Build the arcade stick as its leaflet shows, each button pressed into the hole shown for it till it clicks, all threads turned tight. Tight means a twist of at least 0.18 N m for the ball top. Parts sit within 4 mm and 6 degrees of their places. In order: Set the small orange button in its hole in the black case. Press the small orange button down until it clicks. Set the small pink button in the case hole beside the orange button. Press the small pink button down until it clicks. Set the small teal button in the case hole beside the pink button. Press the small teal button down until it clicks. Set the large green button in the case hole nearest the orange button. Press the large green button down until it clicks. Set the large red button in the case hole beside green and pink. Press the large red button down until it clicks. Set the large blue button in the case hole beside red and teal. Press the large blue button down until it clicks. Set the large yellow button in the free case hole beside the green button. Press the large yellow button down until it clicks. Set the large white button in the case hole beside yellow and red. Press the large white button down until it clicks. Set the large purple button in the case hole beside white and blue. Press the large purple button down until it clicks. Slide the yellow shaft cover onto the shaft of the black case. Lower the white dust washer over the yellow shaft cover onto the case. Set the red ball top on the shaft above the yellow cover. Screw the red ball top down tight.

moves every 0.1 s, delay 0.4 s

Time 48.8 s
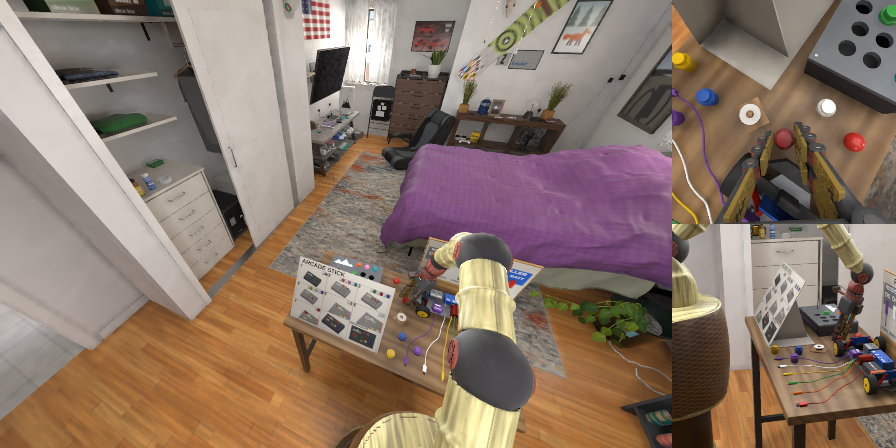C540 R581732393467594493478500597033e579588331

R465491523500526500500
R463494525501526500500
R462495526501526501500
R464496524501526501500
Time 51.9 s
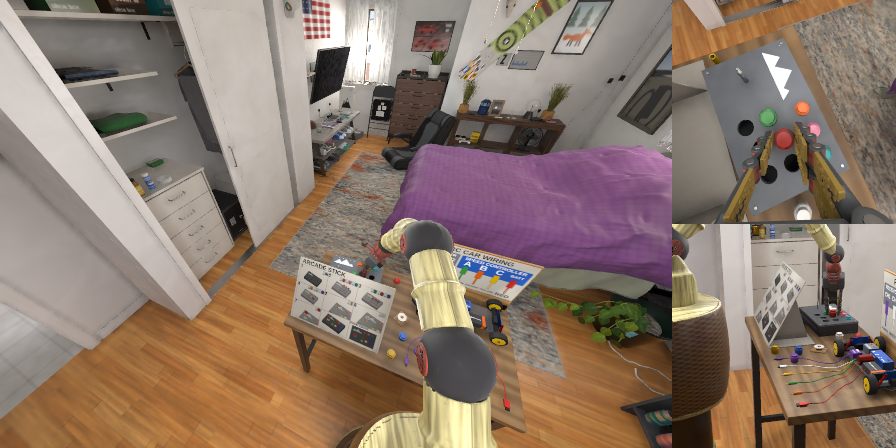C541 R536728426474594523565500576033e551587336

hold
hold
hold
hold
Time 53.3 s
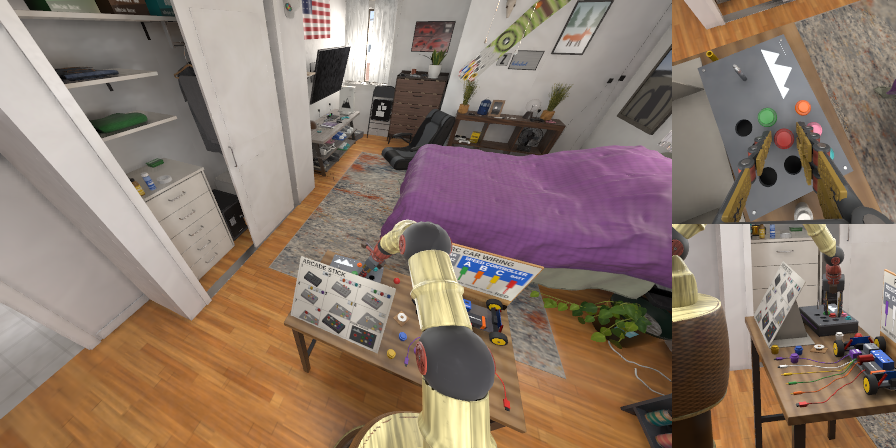C541 R536730426475594523565500576041e551588337

R497489492513497517500
R498492492516497520500
R498492494516497520500
R498495494516497519500
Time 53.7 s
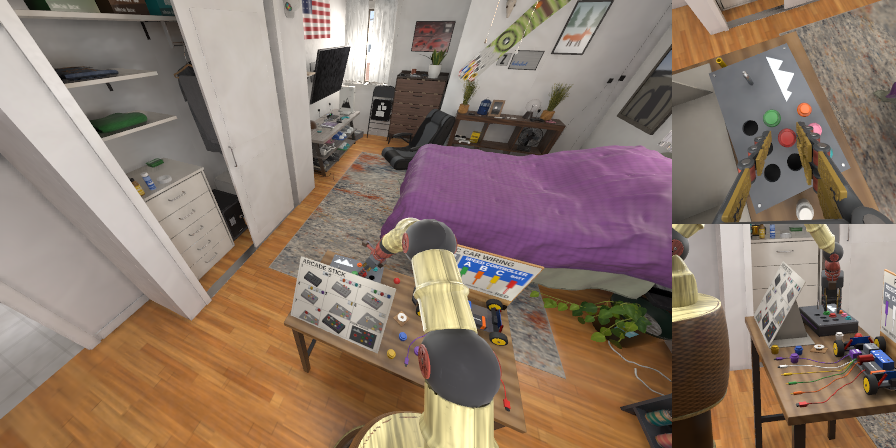C541 R534724424467590527564500577041e554584333

R498496495513498515500
R498501493508499510500
R498501494504500505500
hold
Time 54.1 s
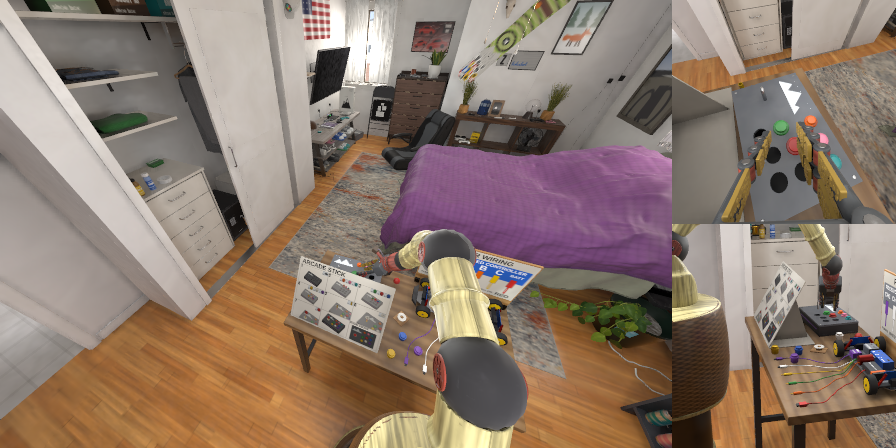C540 R532721422444570543561500579041e562589329

hold
hold
hold
hold
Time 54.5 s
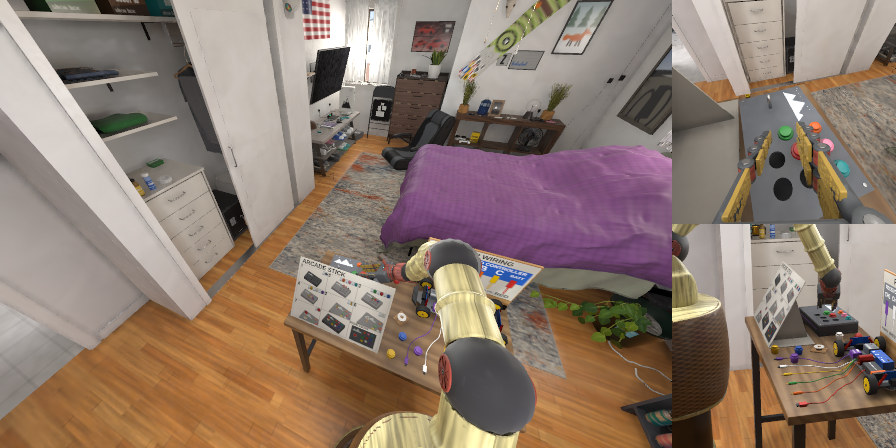C540 R532722420437562548560500580041e564593328

hold
R499498498
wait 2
Re500509499
hold
R500499499
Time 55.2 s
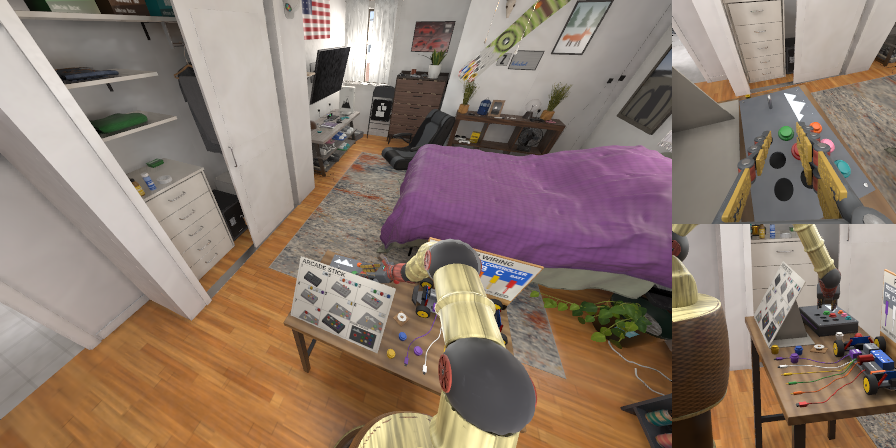C540 R532722420437562548560500580041e564593328

R499504500
R499509501
R499510501
R500507500
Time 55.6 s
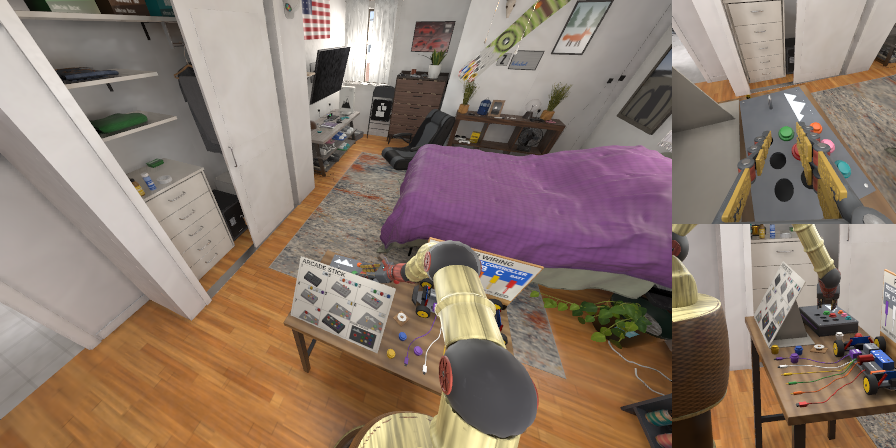C540 R532722420437562548560500580041e564593327

R500507497
R500510496
R500515495499500500500
R500517494
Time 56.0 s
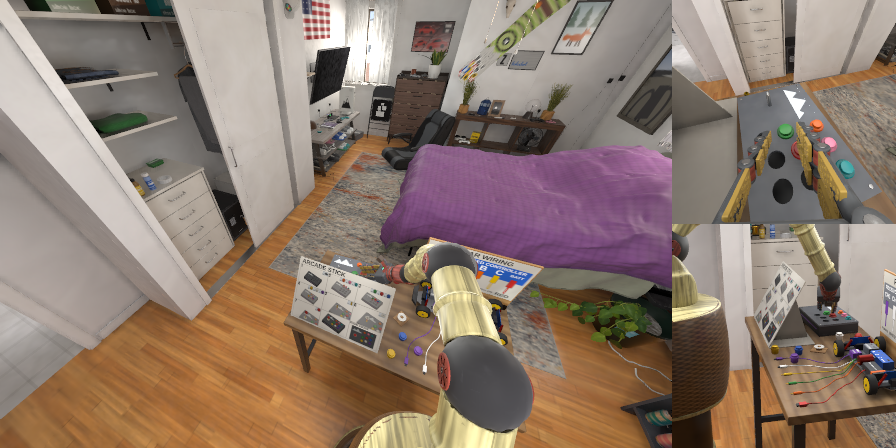C540 R531726421437561548560500580041e564597328

R500518494
hold
R499517493
hold
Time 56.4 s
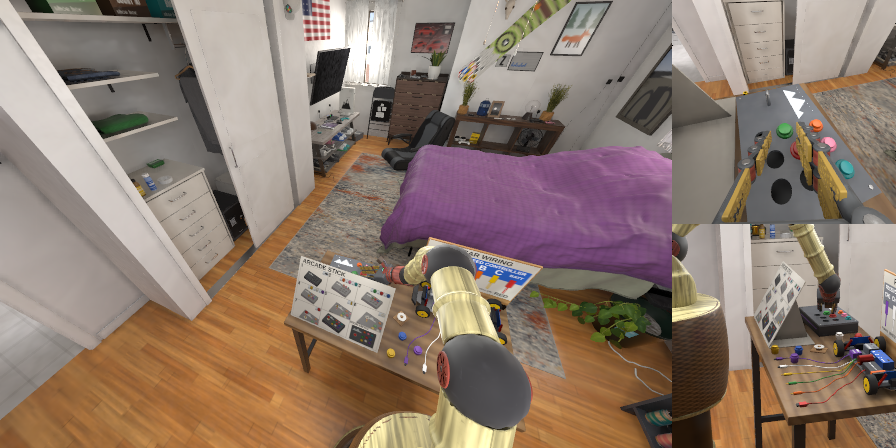C540 R531727423437560550560497580041e564599331

hold
hold
hold
hold
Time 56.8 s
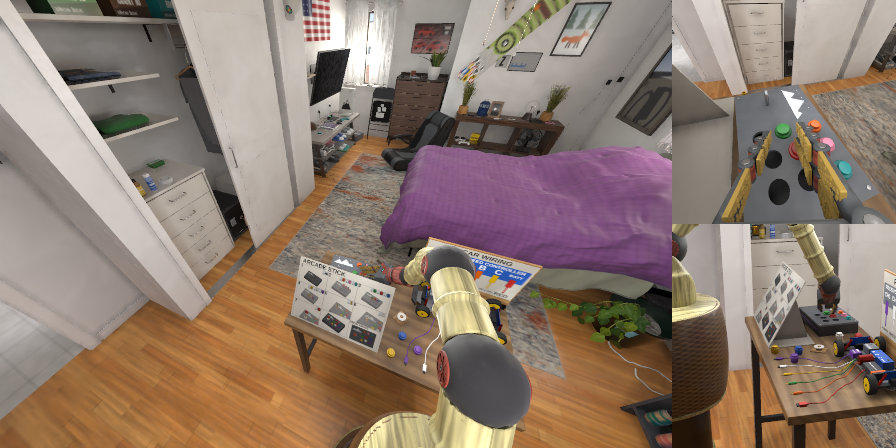C540 R532727423437559550560496580040e565599331

R503508488
R509500484494500500519
R524492476495503500500
R538486469496506500500
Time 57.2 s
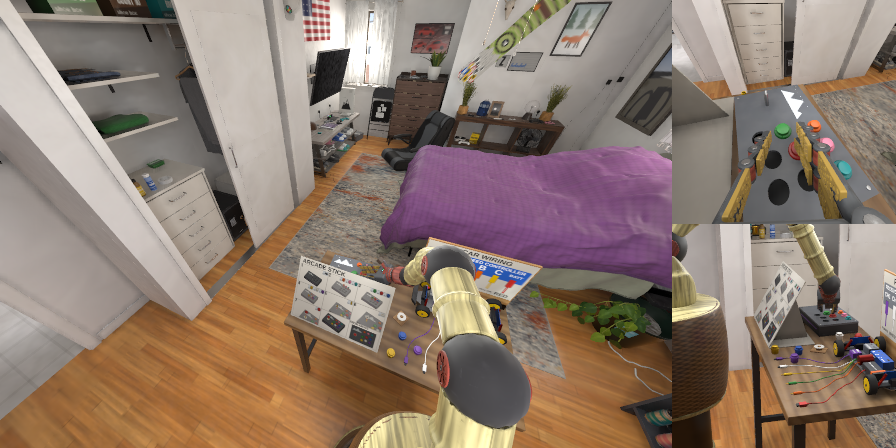C540 R532727423437559551560496580040e564599331

R545485467499508501500
R546494466499509501500
R543503462499510501500
R538505459500510500500
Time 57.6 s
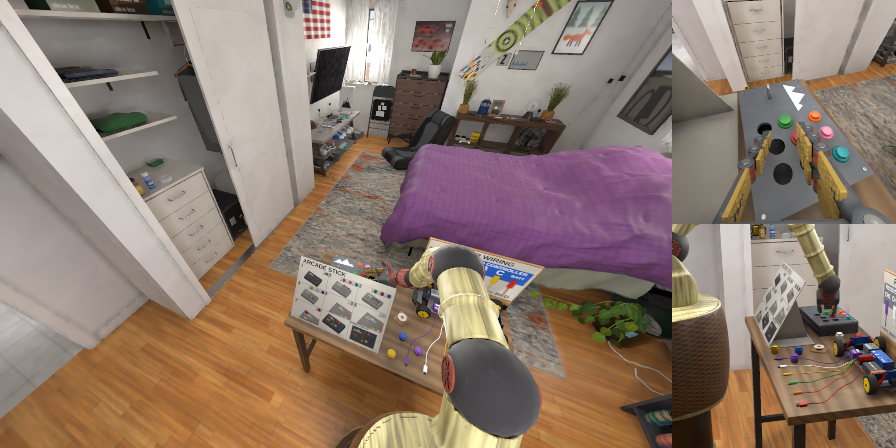C541 R540724413439561550563499578045e569593323

R531506453500511500500
R525505449500511500500
R520505446500511500500
R516505445501511500500
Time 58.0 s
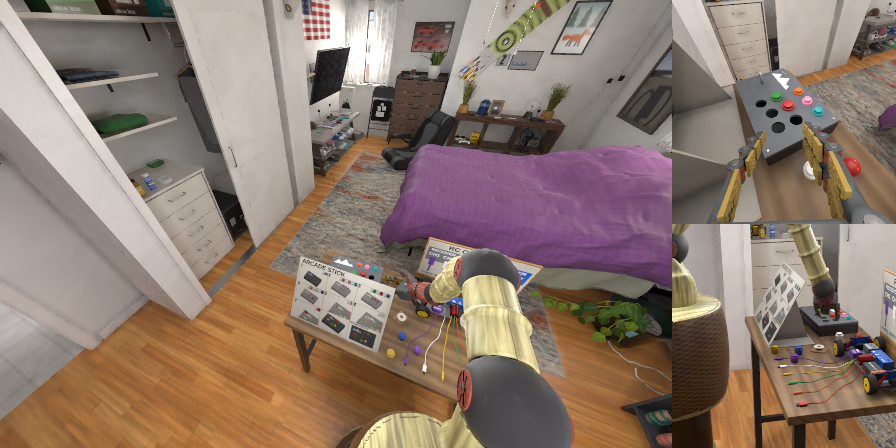C540 R557724399446560558573500568060e577589315

R513505445501511501500
R511506445500511501500
R510507447500509500500
R510507452500506500500
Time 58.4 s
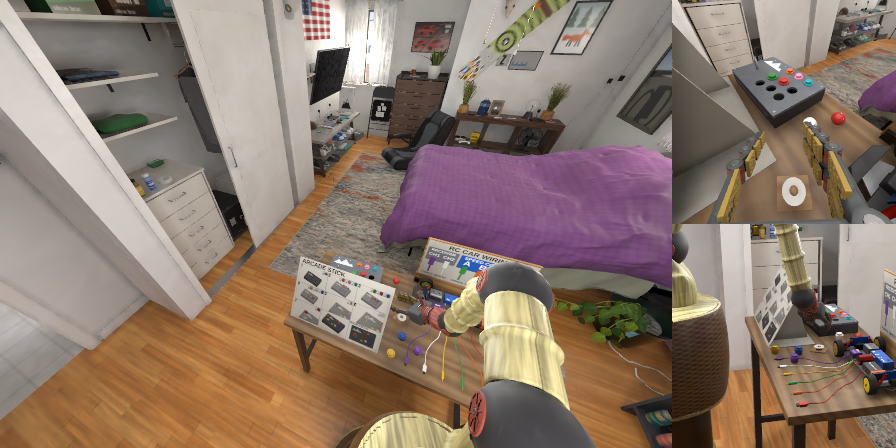C540 R566727378456559567583499556060e582586303

R507506464500503500500
R505505476
R502502488
hold
